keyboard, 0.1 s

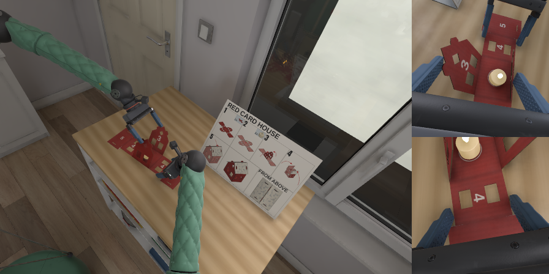R -62 848 537, -51 79 35, 57 0 82, 89. L -144 765 656, 58 71 -40, -56 0 -83, 110. Camera 864, 10 76 65, 99 -12 0

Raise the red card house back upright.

R> r1 x6 L> a4 r2 s11
